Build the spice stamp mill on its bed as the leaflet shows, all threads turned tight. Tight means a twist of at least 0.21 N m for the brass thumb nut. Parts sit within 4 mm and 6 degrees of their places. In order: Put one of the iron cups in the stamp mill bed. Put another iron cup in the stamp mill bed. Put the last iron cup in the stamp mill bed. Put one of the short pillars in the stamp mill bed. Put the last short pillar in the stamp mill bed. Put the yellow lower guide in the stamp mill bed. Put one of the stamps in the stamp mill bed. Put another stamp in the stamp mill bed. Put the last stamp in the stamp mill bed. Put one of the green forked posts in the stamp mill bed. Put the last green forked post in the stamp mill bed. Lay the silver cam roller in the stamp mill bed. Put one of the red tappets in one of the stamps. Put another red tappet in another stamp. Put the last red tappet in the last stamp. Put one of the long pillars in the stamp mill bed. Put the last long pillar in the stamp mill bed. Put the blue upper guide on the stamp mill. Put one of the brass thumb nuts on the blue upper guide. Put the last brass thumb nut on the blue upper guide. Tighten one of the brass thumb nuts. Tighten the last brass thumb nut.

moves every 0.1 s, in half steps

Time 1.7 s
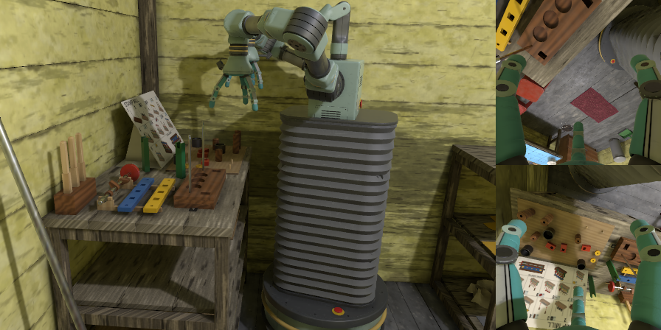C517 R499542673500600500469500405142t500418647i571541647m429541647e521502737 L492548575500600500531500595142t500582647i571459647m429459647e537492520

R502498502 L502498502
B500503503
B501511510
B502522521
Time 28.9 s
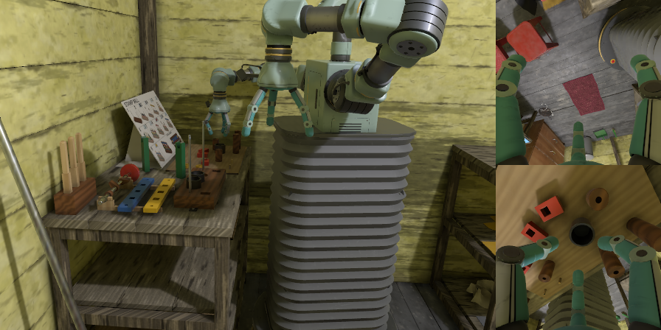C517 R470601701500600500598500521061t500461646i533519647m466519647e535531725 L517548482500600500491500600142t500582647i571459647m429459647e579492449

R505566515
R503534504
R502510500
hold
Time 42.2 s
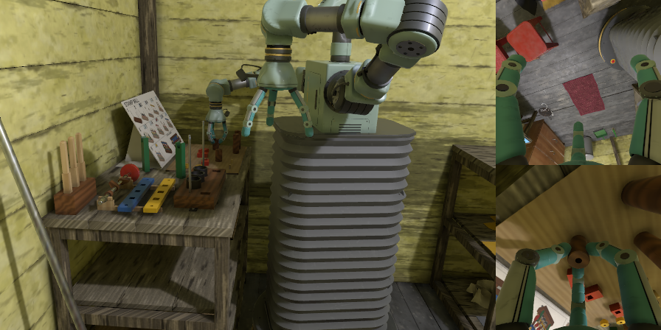C517 R464612717500600499545499411024t500480646i517510647m483510646e532535724 L517548482500600500491500600142t500582647i571459647m429459647e579493449

hold
R502462498m511495495
R501428492
R500396464
R500388431
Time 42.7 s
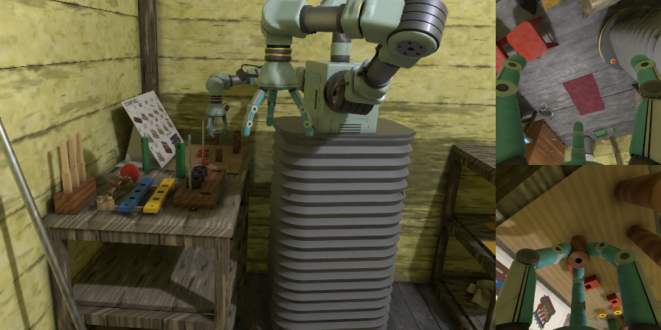C517 R464603715500600499545499411024t500480646i517510647m483510646e533533724 L517548482500600500491500600142t500582647i571459647m429459647e579493449

R498394397
R496406375500502500500
R494422361e449464477
R495432357
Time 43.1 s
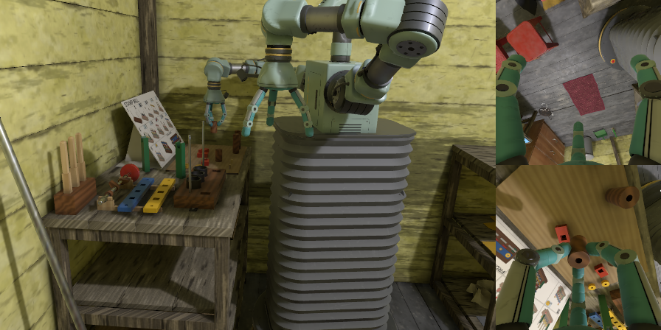C517 R463586695499600500545500411024t500480646i517510647m483510646e529528722 L517548481500600500491500600142t500582647i571459647m429459647e579493449

R496436354
R496438354
R496438352
R496438352
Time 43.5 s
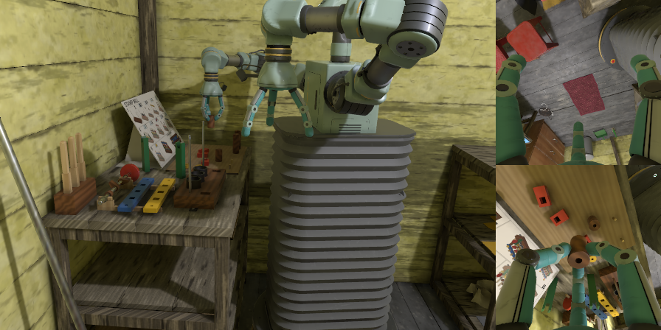C517 R462576670500600500545500410024t500480646i517510647m483510646e516522715 L517548481500600500491500600142t500582647i571459647m429459647e579493449

R496438352
R496438352500500500500
R495438355
R495438355
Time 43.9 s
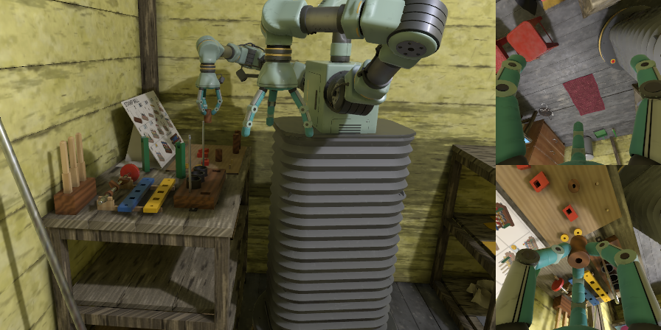C517 R461565644500600500545500410024t500480646i517510647m483510646e501515701 L517548481500600500491500600142t500582647i571459647m429459647e579493449

R495438355
R496438354
R496438354
R496438354
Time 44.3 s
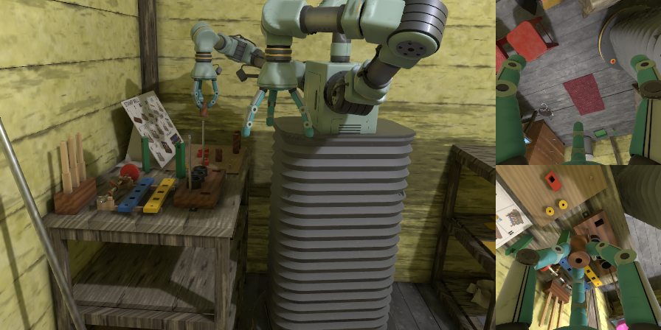C517 R460555618500600500545500410024t500480646i517510647m483510646e488507681 L517548481500600500491500600142t500582647i571459647m429459647e579493449

R496438354
R497440356
R497440356
R495440357
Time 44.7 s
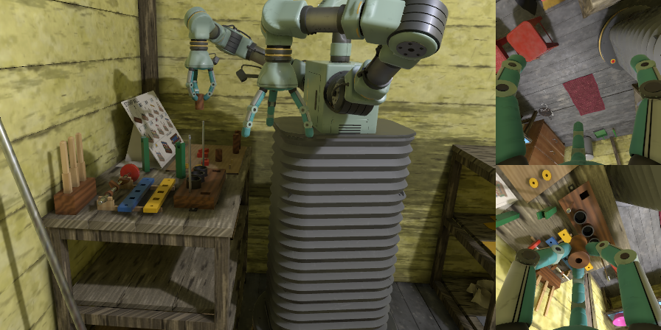C517 R459544592500600500545500410024t500480646i517510647m483510646e482499657 L517549481500600500491500600142t500582647i571459647m429459647e579493449

R495448355
R496458352498502500500
R495486359
R495514369
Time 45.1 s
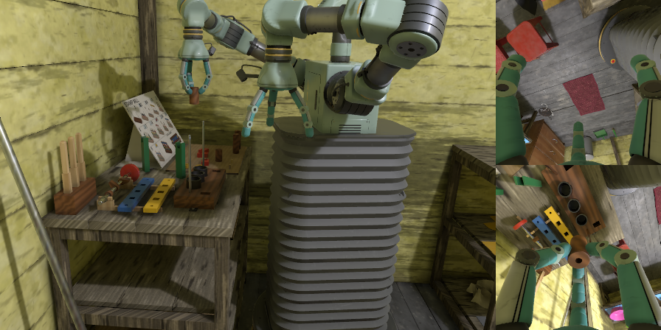C517 R458537566501600500544500410024t500480646i517510647m483510646e483493630 L517548481500600500491500600142t500582647i571459647m429459647e579493449

R495558393
R496588418
R497598450
R499582474
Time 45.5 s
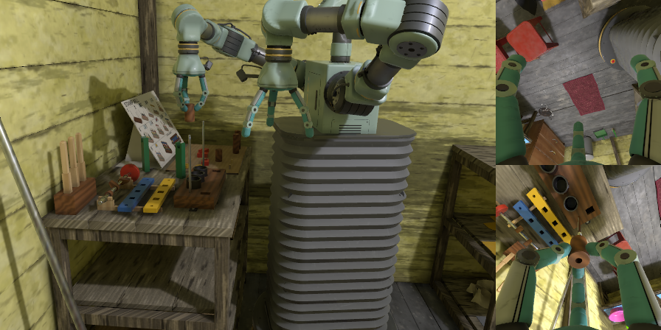C517 R457550549500600500544500410024t500480646i517510647m483510646e482502615 L517549481500600500491500600142t500582647i571459647m429459647e579492449

R503550491
hold
R504502501
hold
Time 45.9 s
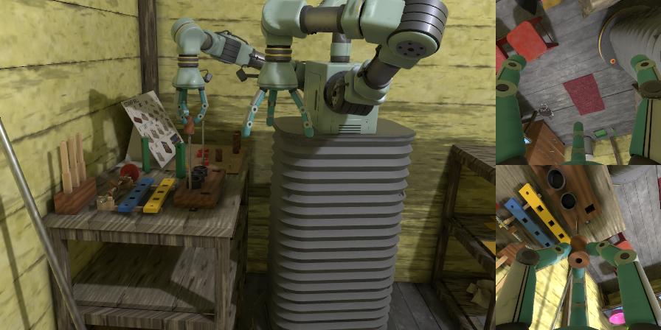C517 R457556548500600500544500410024t500480646i517510647m483510646e481506614 L517548481500600500491500600142t500582647i571459647m429459647e579493449

hold
hold
hold
R503498506
R503498508
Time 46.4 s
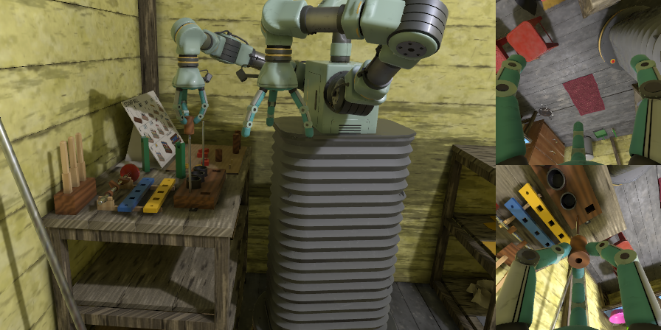C517 R457557548500600500544500410024t500480646i517510647m483510646e481506614 L517548481500600500491500600142t500582647i571459647m429459647e579493449

hold
hold
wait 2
R503498504502500500500
R501498506
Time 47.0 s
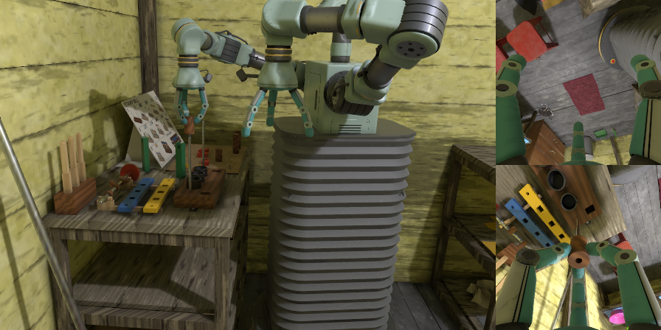C517 R457557548500600500544500410024t500480646i517510647m483510646e480506615 L517548481500600500491500600142t500582647i571459647m429459647e579493449

R501502506504500499500
R503506504502500500500
R503510504
R504512501
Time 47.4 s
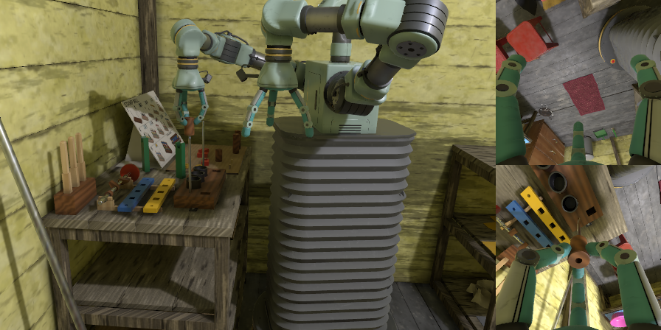C517 R457558549501600502544501410024t500480646i517510647m483510646e481506614 L517548481500600500491500600142t500582647i571459647m429459647e579493449

R503512504
R502512502
R503510504
R503512504
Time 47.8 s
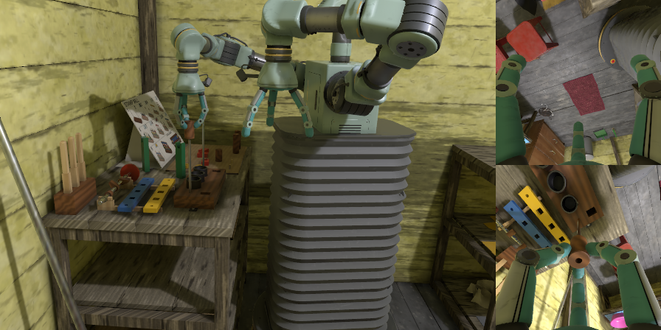C517 R457560549501600501544501410024t500480646i517510647m483510646e480508615 L517548481500600500491500600142t500582647i571459647m429459647e579493449

R503512504
R502510502
hold
R502504502
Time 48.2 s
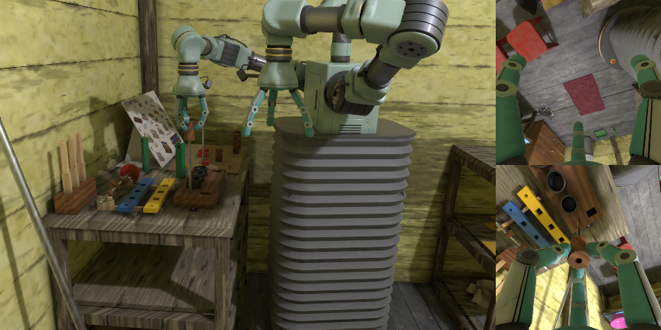C517 R457562549500600501544501410023t500480646i517510647m483510646e480509615 L517548481500600500491500600142t500582647i571459647m429459647e579492449

R500498502t500509496i488493494m510496496
hold
hold
R505494503
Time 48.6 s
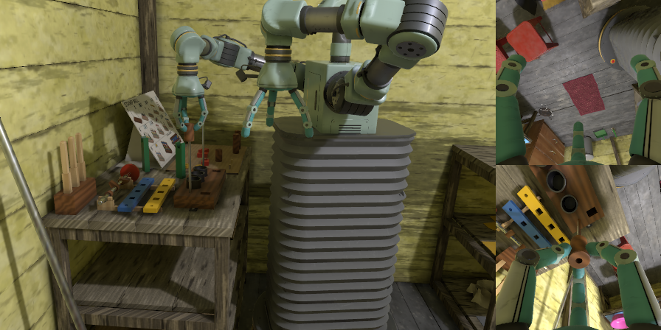C517 R457562549501600502544501410024t500480646i517510647m483510646e480509615 L517549481500600500491500600142t500582647i571459647m429459647e579493449

hold
hold
hold
R502494502
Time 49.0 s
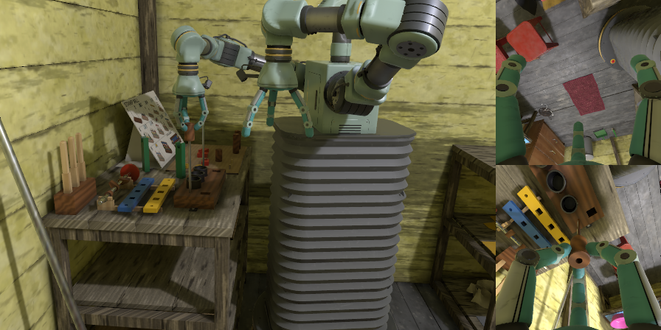C517 R457562549501600501544501410024t500480646i517510647m483510646e480509615 L517548481500600500491500600142t500582647i571459647m429459647e579493449

R502492502
R503492504498500500500
R503496504
R503502504
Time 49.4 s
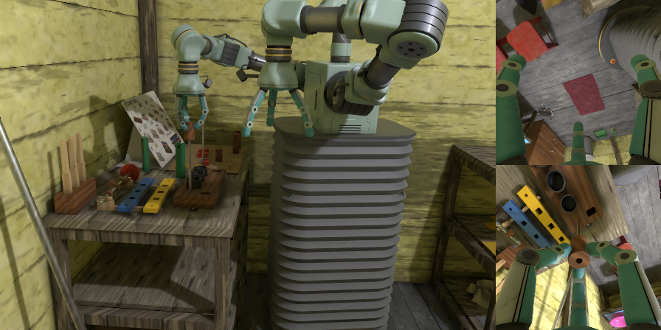C517 R457561549500600501544500410024t500480646i517510647m483510646e480509615 L517548481500600500491500600142t500582647i571459647m429459647e579493449

R503508504498500500500
hold
hold
hold
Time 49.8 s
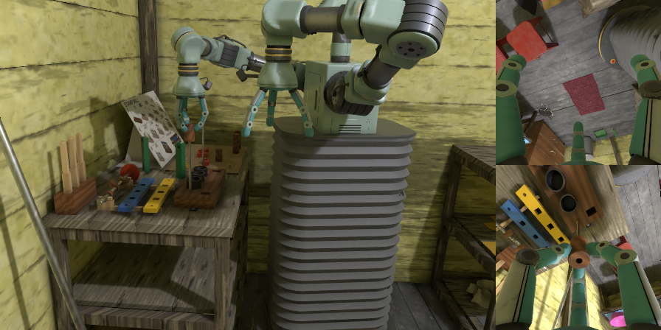C517 R457562549500600500544500410024t500480646i517510647m483510646e479510616 L517548481500600500491500600142t500582647i571459647m429459647e579493449

R505512503500500512500
R507530503502500524500
R509546503502500536500
R509552503503500540500
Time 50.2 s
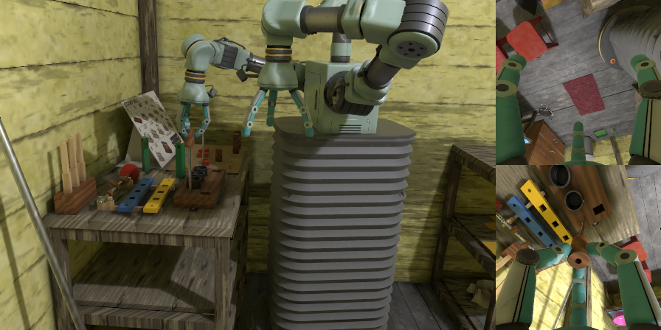C517 R458568549486599501543507410024t500480646i517510646m483510647e478511618 L517548481500600500491500600142t500582647i571459647m429459647e579493449

R511556502504500544500
R511562502504500544500
R512564500502500548500i490494496m512494495
R510566500502500548500t500506498i494499499m508494496
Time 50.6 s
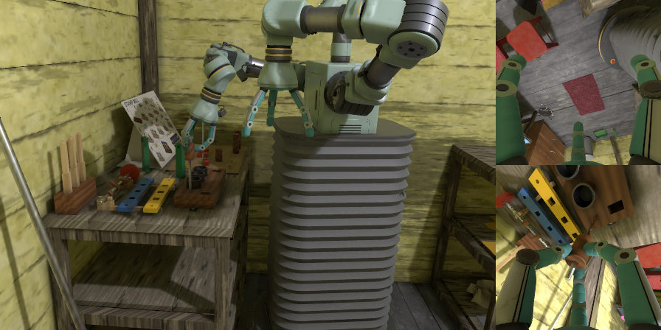C517 R458579549460591503539520410024t500481646i517507646m481512648e477514617 L517548481500600500491500600142t500582647i571459647m429459647e579493449

R510574500503498540500
R508584501501498530500i491500497m510494495
R504590501501500516500i491500497m511494495
R502590502
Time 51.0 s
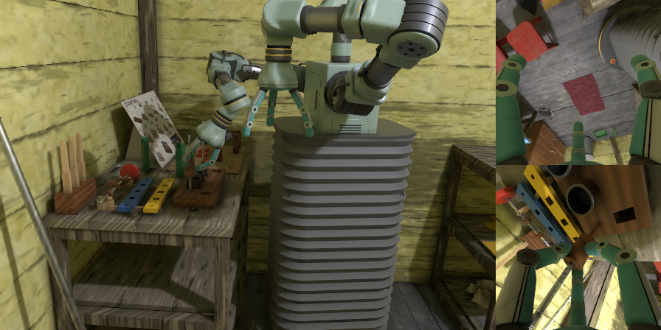C517 R459593549445584504536528411026t500480647i517509646m479510648e477521613 L517548481500600500491500600142t500582647i571459647m429459647e579492449

R502578502t500507497i490499497m513495494
R502564502t500506497i491499497m513496495
R502542502m512496495
R502528502m513496494
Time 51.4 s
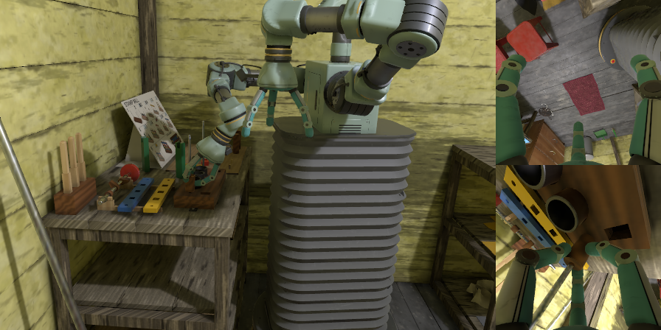C517 R459604549445584504535528411026t500480646i517510646m479511648e477530611 L517548481500600500491500600142t500582647i571459647m429459647e579492449

R502512502t500507497i490498497m514495494
Ri491498497
Ri490498497m515495494
Rt500508497i488498496m516495493
Ri488497496
R502498502
Rm517495493
Ri488498496
hold
Rt500507497i490498496m515495494
Rt500503499i496499499m506498498
Rt500499500i501500500m499500500
Rt500498500i502501500m498501500
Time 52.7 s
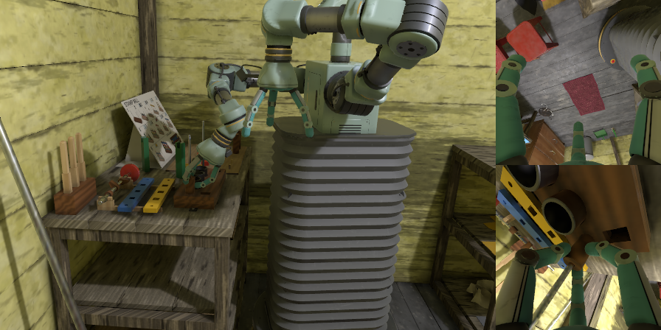C517 R459605549445583504536528411028t500479646i517509646m477511648e477531611 L517548481500600500491500600142t500582647i571459647m429459647e579493449

Rt500497500i503502500m498502500
Rt500496500i504503500m497502500
R500496502t500494500i506504500m496503499
Rm498502499
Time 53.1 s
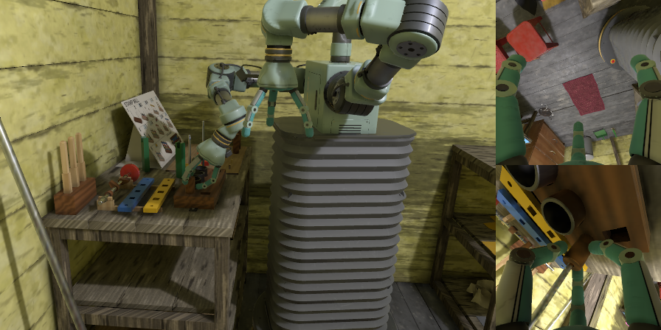C517 R459605549445583504536528411039t500473646i522513646m474514647e477531611 L517548481500600500491500600142t500582647i571459647m429459647e579492449

Rt500497500i504502500
Rm501501499
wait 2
R502496502
R502472502499500496500
R500438502500500488500
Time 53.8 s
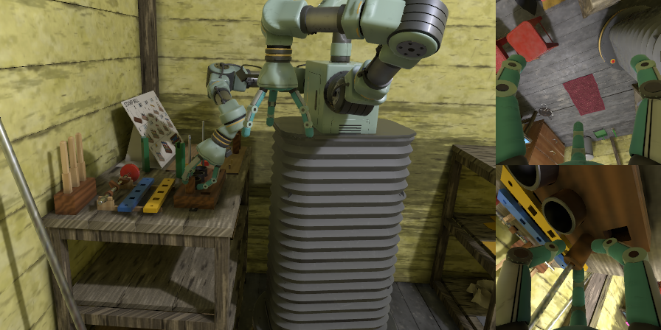C517 R459605549445584504536528411042t500471647i525514646m475515646e477531611 L517548481500600500491500600142t500582647i571459647m429459647e579492449

R498396502497498474500
R496368503497498462500
R497352505498498452500
R496348503497498450500
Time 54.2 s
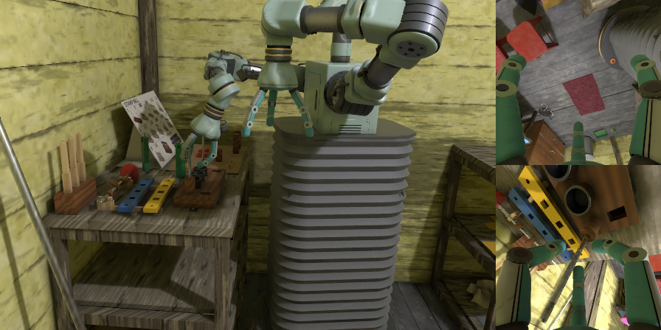C517 R459585549462593503541519411042t500471646i525514646m475515646e477519617 L517548481500600500491500600142t500582647i571459647m429459647e579492449

R498352502497498450500
R498358500498498452500
R498378502497498458500
R500404502496498466500
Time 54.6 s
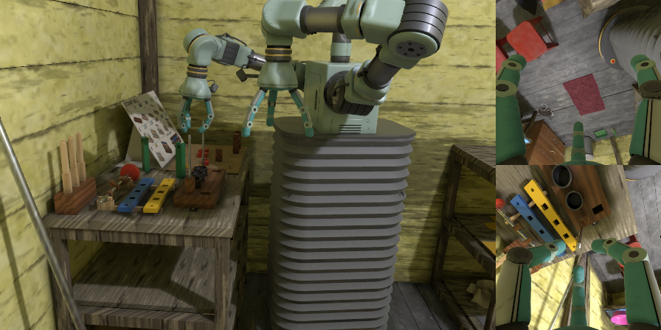C517 R459560549491600501545505411042t500471646i525514646m475515646e480506617 L517548481500600500491500600142t500582647i571459647m429459647e579493449

R502440502497498480500
hold
hold
hold
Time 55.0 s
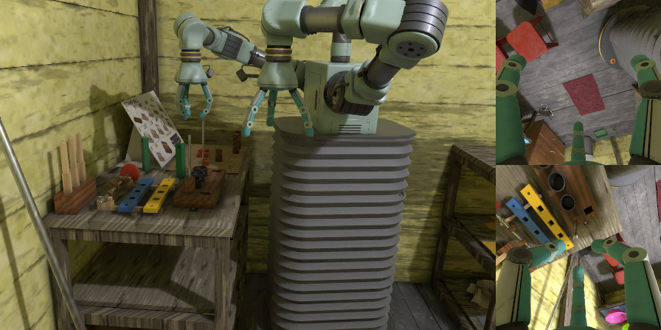C517 R459553549500600500546500411042t500471646i525514646m475515646e482503615 L517548481500600500491500600142t500582647i571459647m429459647e579493449

hold
B500502495
B500506485
B500511472
B501515459
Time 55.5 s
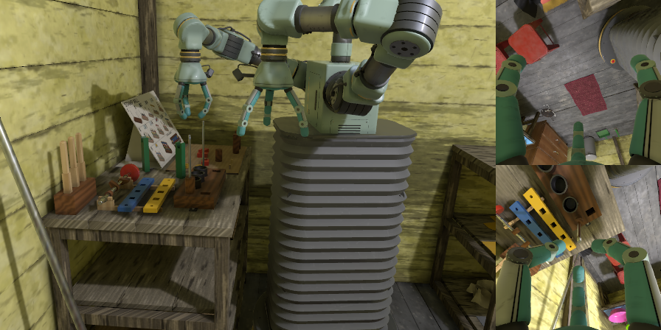C517 R458553552500600500543500410042t500471646i525514646m475515646e483503617 L513548482500600500495500600142t500582647i571459647m429459647e574493447

B501520447
B502524437
B502527429
B503528423
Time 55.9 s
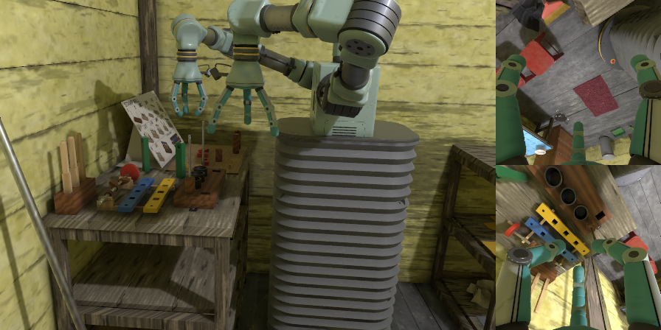C517 R454553563500600500527500404042t500471646i525514646m475515646e490503623 L496548485500600500511500599142t500582647i571459647m429459647e551493441

B502530419
B502531418
B502531419
R504496501 B503529422
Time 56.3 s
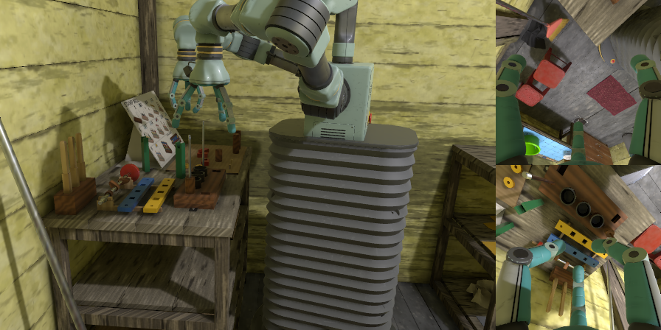C517 R452553580500600500504500400042t500471646i525514646m475515646e500503631 L475548494500600500534500594142t500582647i571459647m429459647e518492439

B503527427
B502524434
B501521444
B501516455
